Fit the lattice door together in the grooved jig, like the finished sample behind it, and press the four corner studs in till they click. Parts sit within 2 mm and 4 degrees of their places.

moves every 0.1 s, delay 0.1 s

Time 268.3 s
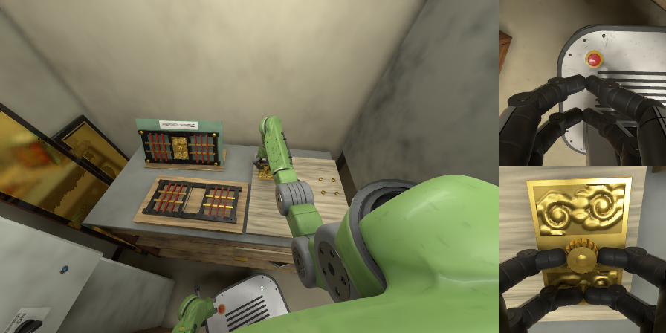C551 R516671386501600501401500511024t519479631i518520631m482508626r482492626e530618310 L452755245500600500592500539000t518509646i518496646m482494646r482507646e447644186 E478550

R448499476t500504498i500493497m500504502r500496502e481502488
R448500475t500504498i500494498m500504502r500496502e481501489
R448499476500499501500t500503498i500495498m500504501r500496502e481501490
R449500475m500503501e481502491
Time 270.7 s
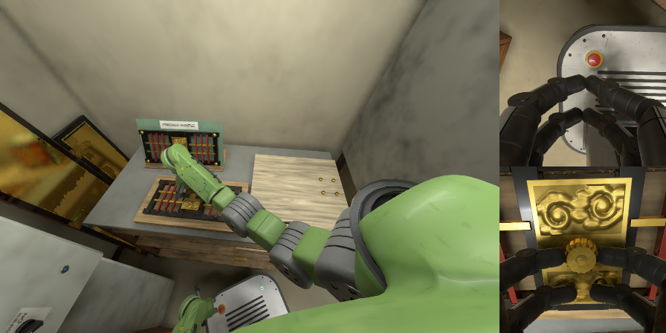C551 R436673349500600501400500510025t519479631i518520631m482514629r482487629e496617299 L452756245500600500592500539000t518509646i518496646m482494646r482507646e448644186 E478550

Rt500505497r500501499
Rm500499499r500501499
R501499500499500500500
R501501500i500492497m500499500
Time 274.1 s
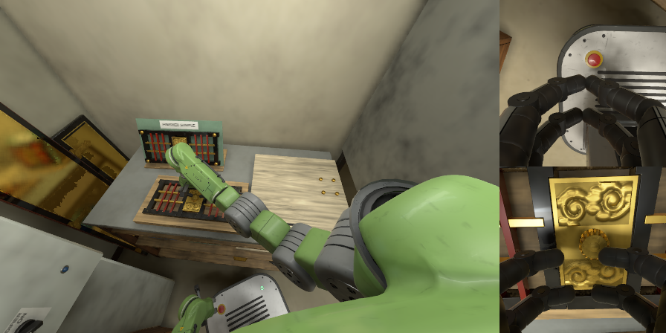C551 R443672349500600499400500510030t518477631i518522631m482518629r482482629e501617299 L452756245500600500592500539000t518509646i518496646m482494646r482507646e448644186 E478550

R552495503t500502499
R556498502i500499500
R556499502i500499500
R557500503t500501500
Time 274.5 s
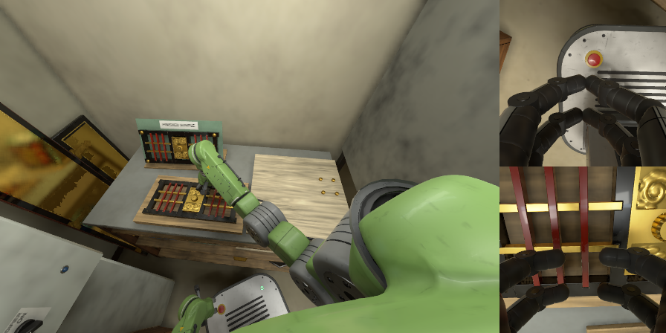C551 R462670351499600500400499510027t518478630i518522631m482521630r482479630e511621295 L452756245500600500592500539000t518509646i518496646m482494646r482507646e447644186 E478550

R556500503
R556500503
R556500503
R556500503e524498486 Le499500500
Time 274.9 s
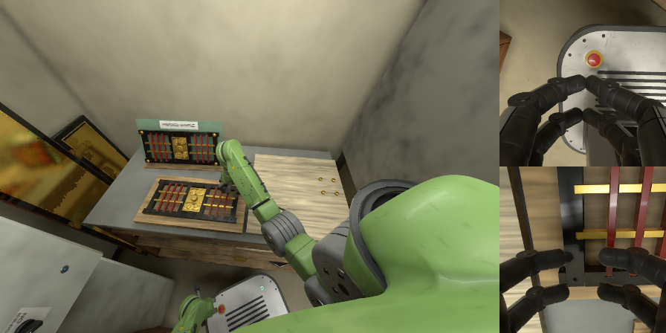C551 R487670352499600499400499510026t518479630i518521631m482521631r482479630e526624288 L452756245500600500592500539000t518509646i518496646m482494646r482507646e447644186 E478550

R556500502e522497486
R556500502e519498488
R557500503e517498489 Le500499501
R557501503
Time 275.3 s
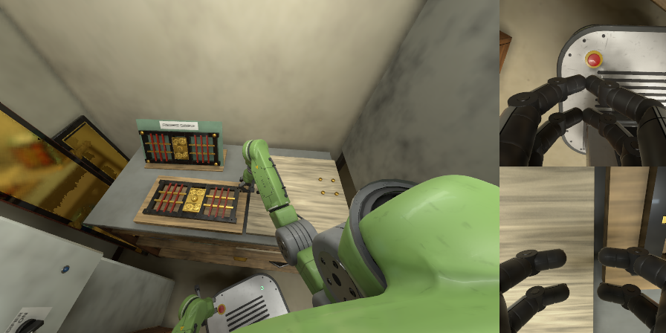C551 R510671354499600499400499510026t518479630i518521631m482521631r482479630e534624283 L452756246500600500592500539000t518509646i518496646m482494646r482507646e447645187 E478550

R556500503
R556500503
R556500503
R556500503501500499500
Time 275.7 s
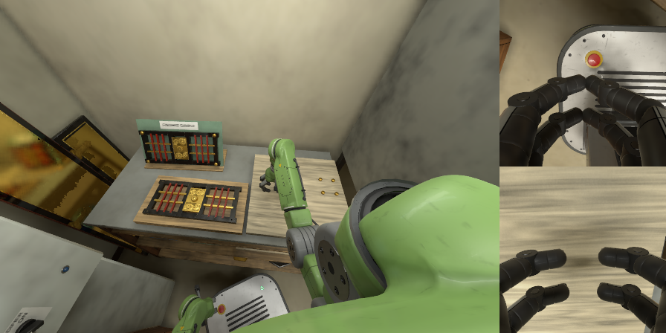C551 R530671355499600499400499510026t518479630i518521631m482521631r482479630e538623281 L452756246500600500592500539000t518509646i518496646m482494646r482507646e447645186 E478550

R556500503
R556500502
R556500503
R556500503e513493509 Le500501500
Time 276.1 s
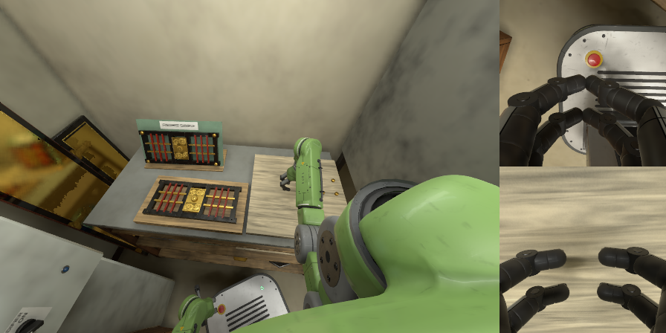C551 R556671357499600500400499510026t518479630i518521631m482521631r482479630e544622282 L452756246500600500592500539000t518509646i518496646m482494646r482507646e447644186 E478550

R555500503
R555499503
R555499503
R556499503
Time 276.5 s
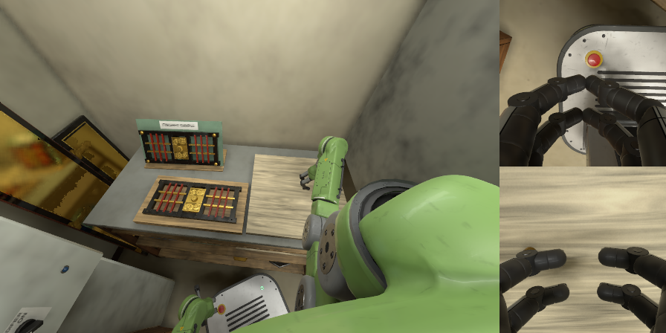C551 R578671358499600500400499510026t518479630i518521631m482521631r482479630e551619288 L452756246500600500592500539000t518509646i518496646m482494646r482507646e447644186 E478550

R555500503
R553499503501501499500
R548499502
R536499501
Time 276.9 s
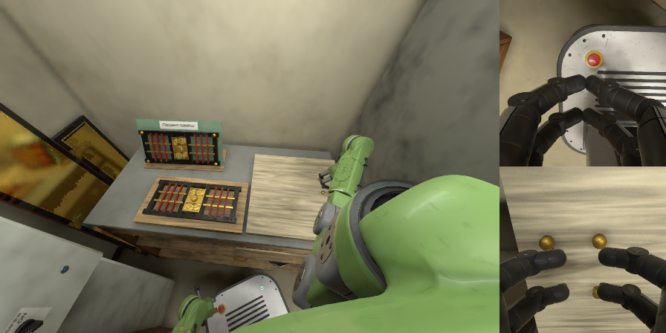C551 R600671360499600500401499510026t518479630i518521631m482521631r482479630e561617294 L452756245500600500592500539000t518509646i518496646m482494646r482507646e447644186 E478550

R523499501
R511499500
hold
hold
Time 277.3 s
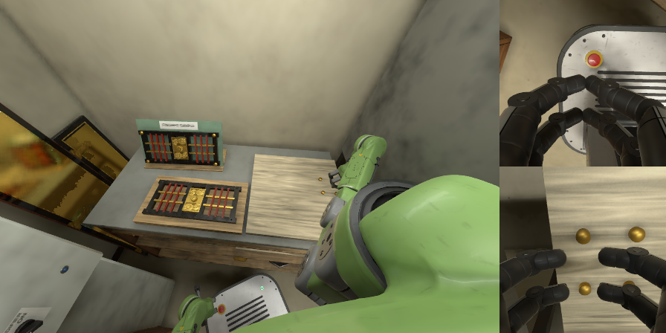C551 R606671360499600500401499510026t518479630i518521631m482521631r482479630e564616296 L452756245500600500592500539000t518509646i518496646m482494646r482507646e447644186 E478550

hold
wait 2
R498499499
hold
hold
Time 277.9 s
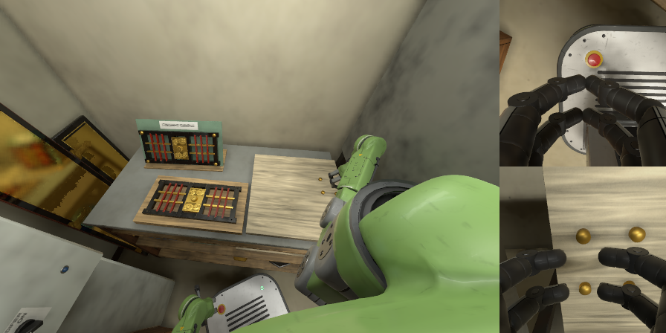C551 R606671360500600500401500511026t518479630i518521631m482521631r482479630e564616296 L452756245500600500592500539000t518509646i518496646m482494646r482507646e447644186 E478550

hold
R499505499
R499511499
R499517499
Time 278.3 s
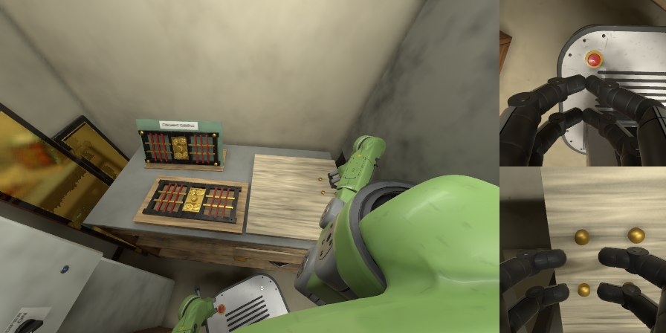C551 R606672360500600500401500511026t518479630i518521631m482521631r482479630e564617296 L452756245500600500592500539000t518509646i518496646m482494646r482507646e447644186 E478550

R500520499
R500521499
R500518499
R499513499
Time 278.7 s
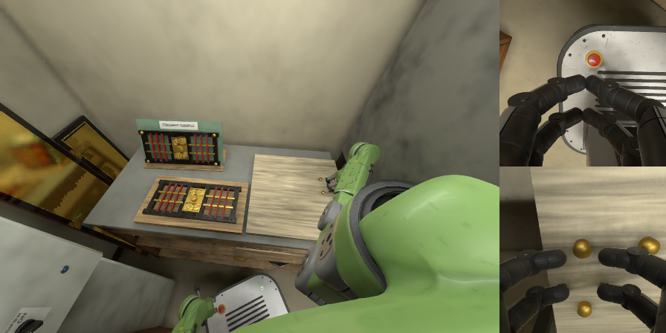C551 R606682360500600500401500511026t518479630i518521631m482521631r482479630e563621296 L452756245500600500592500539000t518509646i518496646m482494646r482507646e447644186 E478550

R499508499t500502500i500497500m500497500r500503500
R499504500t500508500i500492500m500495500r500505500
R500502500t500509500i500495500
Rt500503500i500495500m500495500r500505500
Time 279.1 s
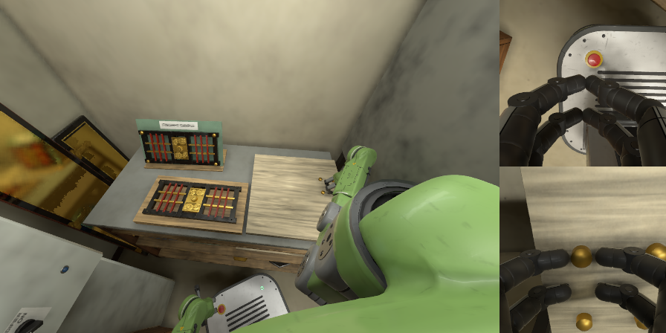C551 R606684360500600500401500511015t518485630i518516631m482517631r482483630e563622296 L452756245500600500592500539000t518509646i518496646m482494646r482507646e447644186 E478550

Rt500496500i500500501m500495500r500505500
R499501499i500499500m500495500r500505500
Rt500500499i500497499m500498499r500501499
Rt500505498i500493497m500496497r500504497
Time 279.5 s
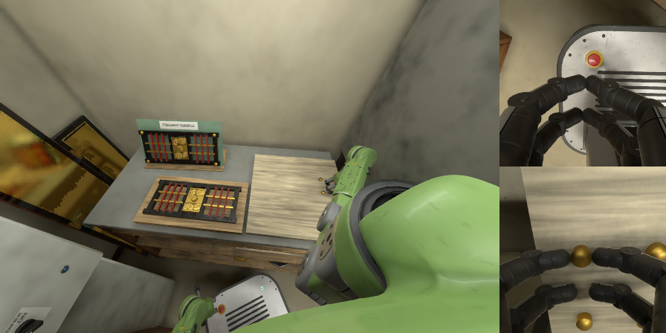C551 R606684360500600500401500511017t518482630i518515630m482512630r482488630e564622296 L452756246500600500592500539000t518509646i518496646m482494646r482507646e447644186 E478550

Rt500508498i500490496m500494496r500506496
R500499499
R499497499m500496498r500504498
R499493499
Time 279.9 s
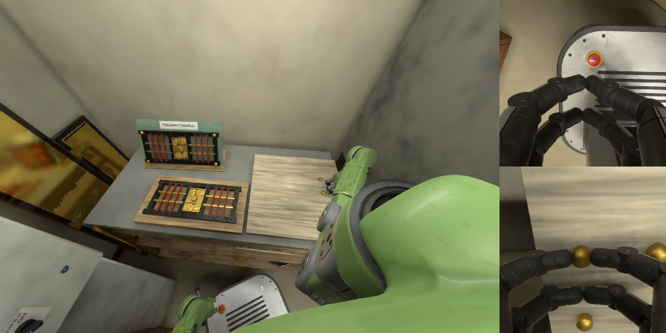C551 R606684360500600500401500511013t518485630i518514630m482507627r482493627e563622296 L452756245500600500592500539000t518509646i518496646m482494646r482507646e447644186 E478550

R499486500i500491496r500502500e500491500 Le500501500
R500480500t500506497
R500477499
R498477498
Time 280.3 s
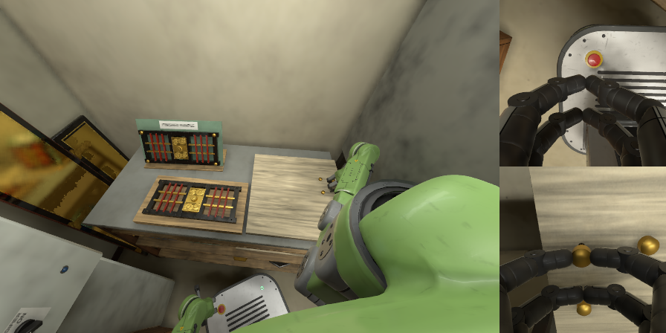C551 R606678360500600501401500511013t518485631i518514630m482507627r482493627e563619296 L452756245500600500592500539000t518509646i518496646m482494646r482507646e447644186 E478550

R492479497
R483481495
R469486491
R457491488
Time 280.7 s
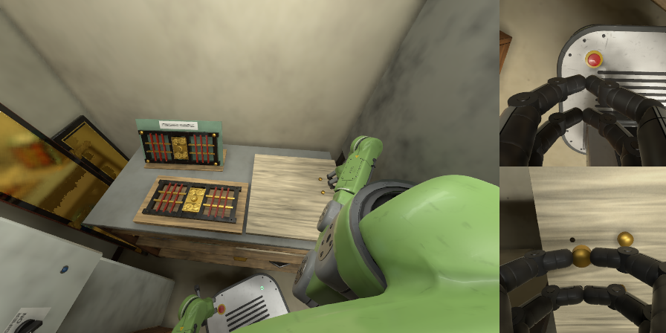C551 R599669358500600501401500511013t518485631i518514630m482507627r482493627e559617292 L452756245500600500592500539000t518509646i518496646m482494646r482507646e447644186 E478550

R449495486
R446497485
R445499484e477509475
R445500484e480509476
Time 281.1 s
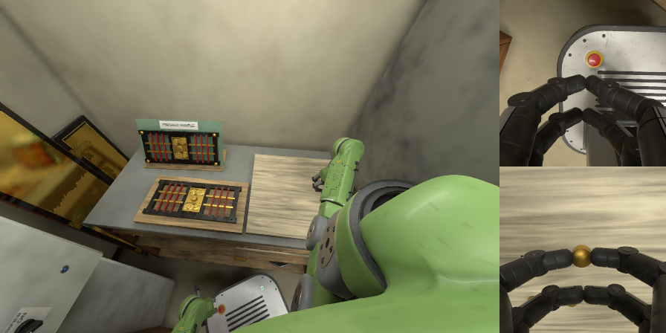C551 R578668352501600501401501511013t518485631i518514630m482507627r482493627e549620282 L452755246500600500592500539000t518509646i518496646m482494646r482507646e447644186 E478550

R446501485e483512478 Le500501499
R445500487499499501500e486509481
R444501491
R444501494
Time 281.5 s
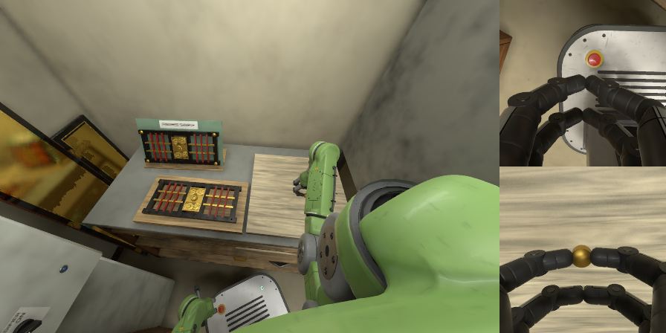C551 R556667347501600501400501510013t518485631i518514630m482507627r482493627e543623273 L452755246500600500592500539000t518509646i518496646m482494646r482507646e447644186 E478550

R444501496
R444500498
R443500497e494500500
R444500494
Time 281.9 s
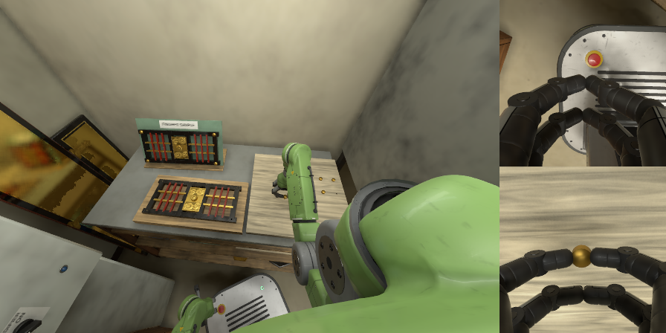C551 R533668346501600500400501510013t518485631i518514630m482507627r482493627e540624272 L452755246500600500592500539000t518509646i518496646m482494646r482507646e447644186 E478550

R444500490
R445500487
R446500483
R448500480
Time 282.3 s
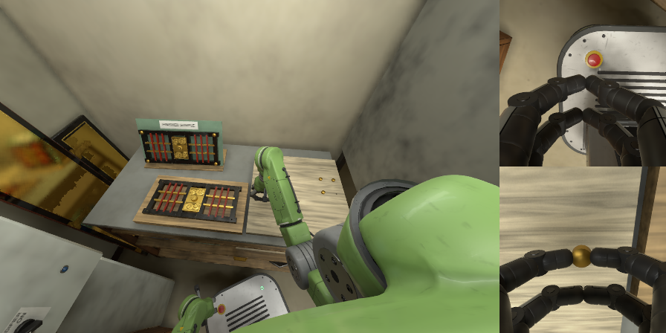C551 R510668340501600500400501510013t518485631i518514630m482507627r482493627e537626272 L452755246500600500592500539000t518509646i518496646m482494646r482507646e447644186 E478550

R449500476
R451501474
R454504473
R458506476
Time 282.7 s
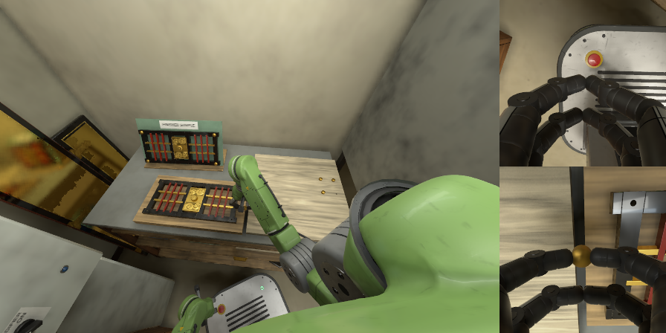C551 R491668330501600501400501510013t518485631i518514630m482507627r482493627e534628271 L452755246500600500592500539000t518509646i518496646m482494646r482507646e447644186 E478550

R468507481
R479506488
R489503494
hold
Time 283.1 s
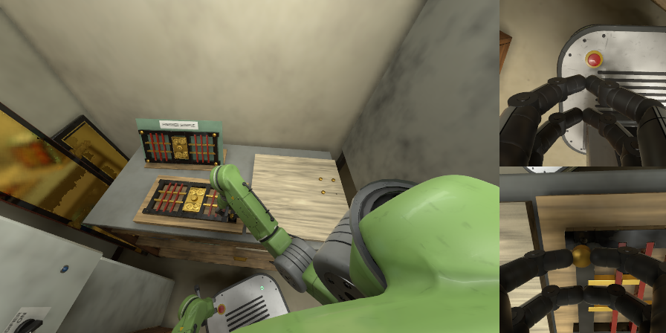C551 R481671325500600500400500510013t518485631i518514630m482507627r482493627e532630272 L452755246500600500592500539000t518509646i518496646m482494646r482507646e447644186 E478550

hold
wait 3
R501500500
hold
R501500500
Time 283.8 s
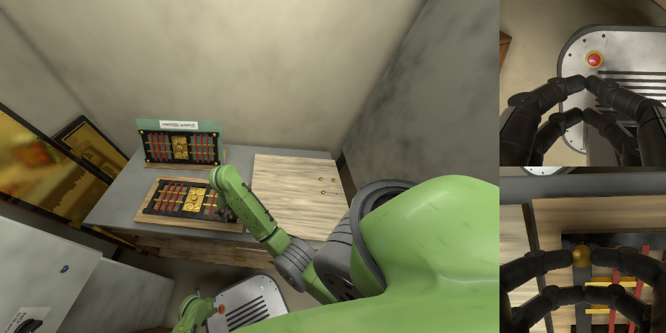C551 R481671325500600500400500510013t518485631i518514630m482507627r482493627e532631272 L452755246500600500592500539000t518509646i518496646m482494646r482507646e447644186 E478550

R501500500
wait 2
R501503499
R501506499e501501498
R501507500e501500499
R501506500
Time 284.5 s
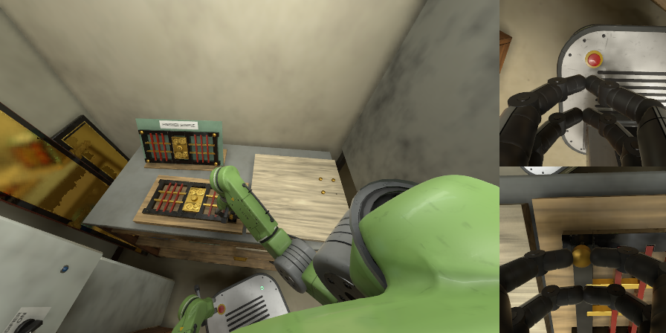C551 R481673325500600500400500510013t518485631i518514630m482507627r482493627e532631271 L452756246500600500592500539000t518509646i518496646m482494646r482507646e447644186 E478550

R501504501
R500501502
R499500501
R498500498
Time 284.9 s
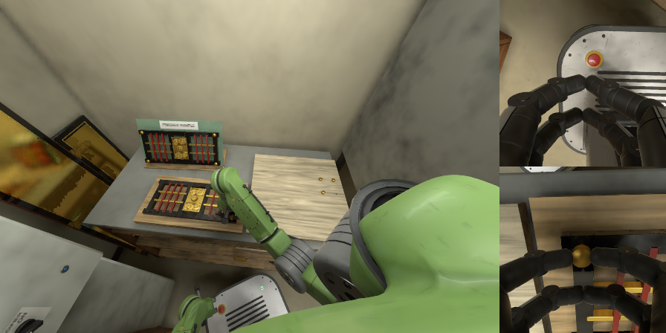C551 R481674325500600500400500510013t518485631i518514630m482507627r482493627e532632272 L452756246500600500592500539000t518509646i518496646m482494646r482507646e447644186 E478550

R500500496
R502500496
R503501498
R503501501
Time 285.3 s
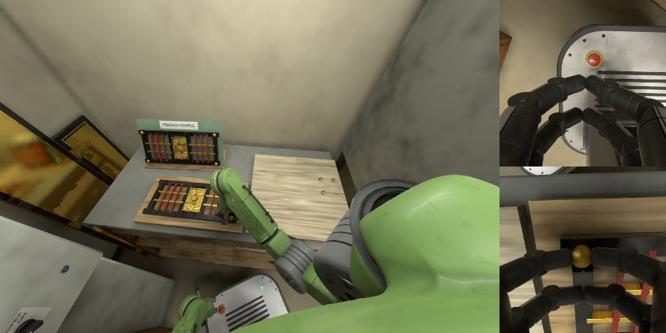C551 R481675324500600500400500510013t518485631i518514630m482507627r482493627e533632271 L452756246500600500592500539000t518509646i518496646m482494646r482507646e447644186 E478550

R502500503
R500500503t501506496i499492496
R499502501
R499502498
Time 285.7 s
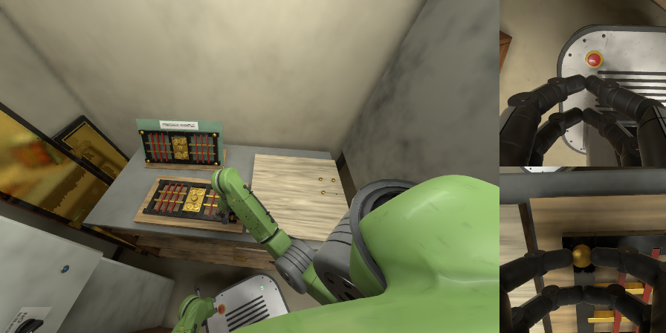C551 R481675325500600500400500510013t518485631i518514631m482507627r482493627e533632271 L452756246500600500592500539000t518509646i518496646m482494646r482507646e447644186 E478550

R500501498
hold
hold
hold
R500502499i500490495m500497499r500502498
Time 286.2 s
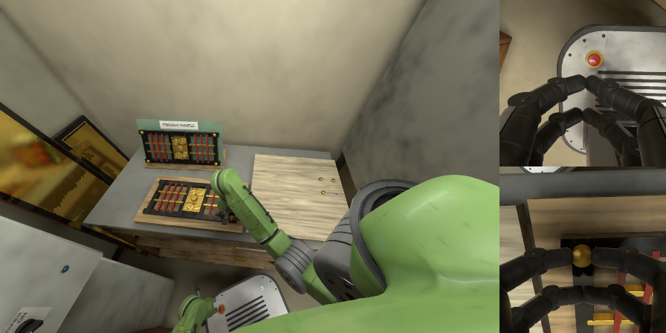C551 R481676325500600500400500510012t519486630i518514631m482507627r482493627e533632271 L452756246500600500592500539000t518509646i518496646m482494646r482507646e447644186 E478550

R500504500t499506496
R501503501
R501502501
R500501500r500503499
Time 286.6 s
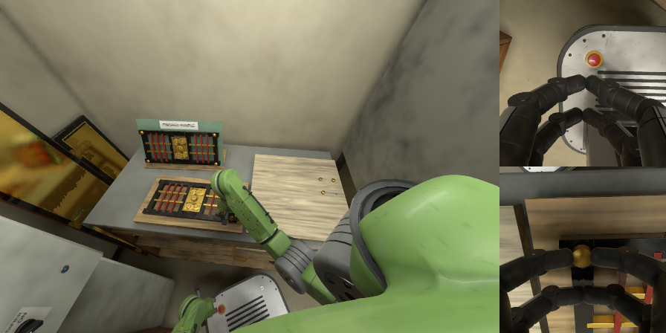C551 R481677325500600500400500510012t518486630i518514631m482506627r482493627e533633271 L452756246500600500592500539000t518509646i518496646m482494646r482507646e447644186 E478550

R498500499i500489495
R499500497
R502500497
R503500499
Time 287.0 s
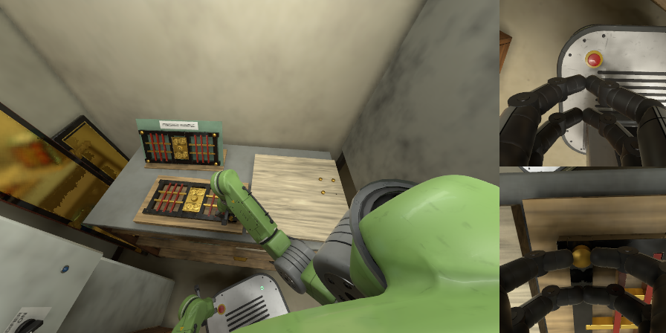C551 R481677325500600500400500510012t518486630i518514630m482506627r482494627e533633271 L452756246500600500592500539000t518509646i518496646m482494646r482507646e447644186 E478550

R503500501
R501501501
R500502500t500505498i500492497m500498499r500502499
Rt500502499i500497499m500499500r500501500
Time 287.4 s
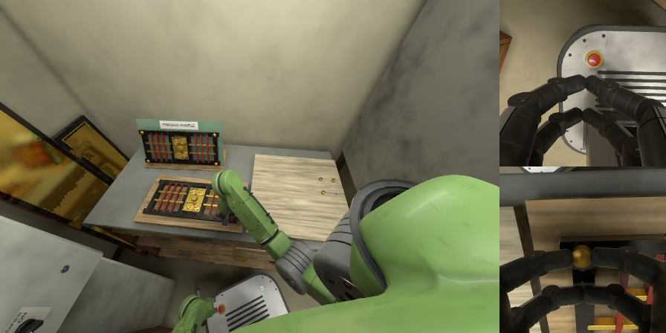C551 R481677325500600500400500510012t518486630i518514631m482506627r482494627e533634271 L452756246500600500592500539000t518509646i518496646m482494646r482507646e448644186 E478550

Rt500499500i500501500m500501500r500499500
Rt500499500
Rt500498500i500502500m500502500r500498500
Rt500498500i500502500m500503500r500497500
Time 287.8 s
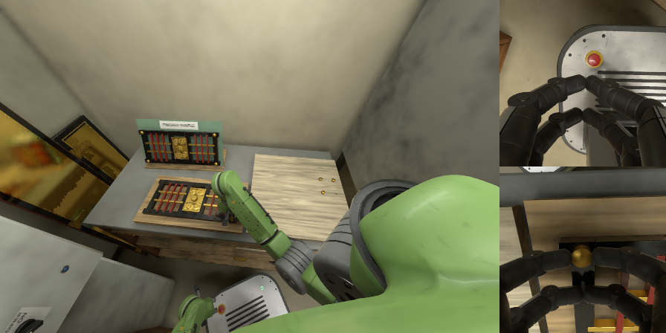C551 R481678325500600500400500510016t518484630i518516631m482508627r482492627e533634271 L452756246500600500592500539000t518509646i518496646m482494646r482507646e447644186 E478550

Rt500494501i500505500m500508501r500492501
Rt500497500m500509502r500491502
Ri500502499m500508502r500492502
Rm500505502r500495502
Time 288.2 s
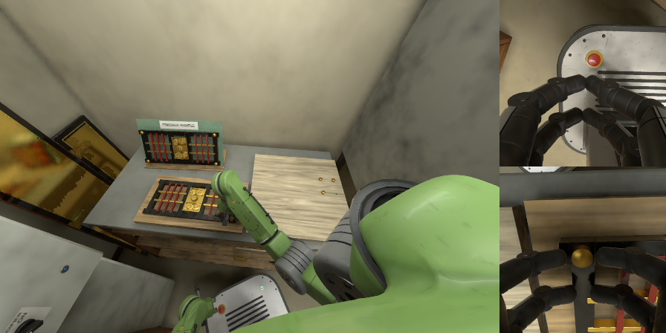C551 R481678325500600500400500510024t518480631i518520631m482516629r482484629e533634271 L452756246500600500592500539000t518509646i518496646m482494646r482507646e447644186 E478550

hold
Rm500502501r500498501
R500499500
R500497500t501501500
R500494500
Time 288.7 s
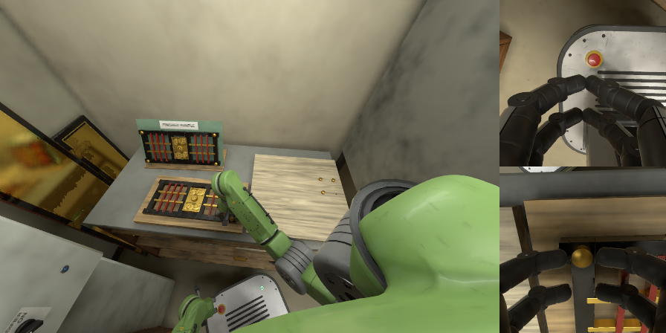C551 R481678325500600500400500510023t518480630i518519630m482519630r482481630e533633271 L452756246500600500592500539000t518509646i518496646m482494646r482507646e447644186 E478550

R501490500
R501488500
hold
R500497499
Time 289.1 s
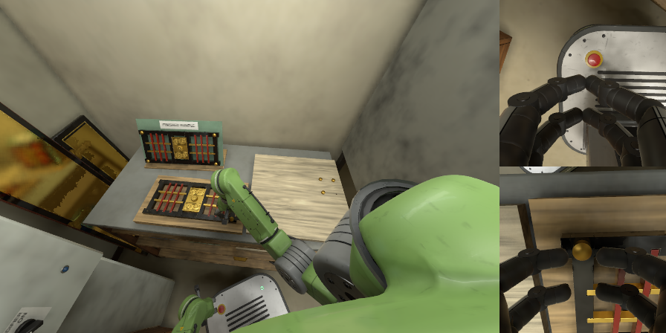C551 R481674325500600500400500510023t519481630i518519630m482519630r482481630e533632271 L452756246500600500592500539000t518509646i518496646m482494646r482507646e447644186 E478550

hold
Rt500503500i500498500m500498500r500502500
Rt500505500i500496500m500495500r500505500
Ri500496500
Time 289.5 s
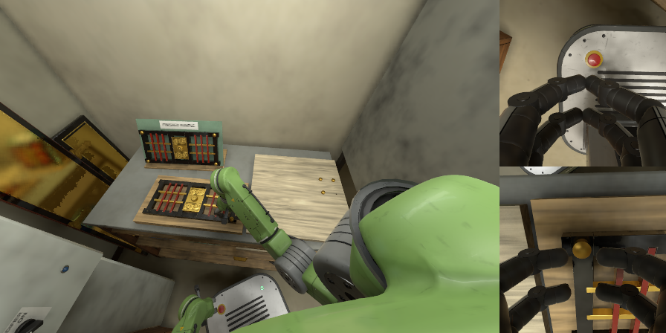C551 R481673325500600500400500510020t519482630i518519630m482518630r482482630e533632271 L452756246500600500592500539000t518509646i518496646m482494646r482507646e447644186 E478550

Rt500503500i500496500m500495500r500505500
Rt500503500i500496500m500495500r500505500
Ri500496500m500495500r500505500
Rt500503500i500496500m500495500r500505500
